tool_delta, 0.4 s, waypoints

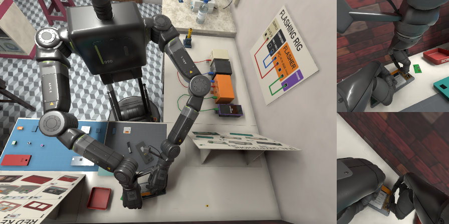R -67 807 -56, -1 100 0, 20 0 -98, 2, tips 18 34 106, 19 56 108, 6 45 62, -10 43 56, -22 42 51. L -25 809 -15, -42 86 -29, 0 32 95, 0, tips 21 -44 80, 17 -48 125, 6 -43 74, -10 -41 67, -22 -38 60. Base. Camera 825, 8 90 42, 100 -9 0

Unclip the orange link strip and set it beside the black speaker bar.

R473476482500500500498t500505497i501493496m500499501r500500500l500500500 L495506509498499499500t501499501i500501500m500500500r500500501l500500500 B500500500
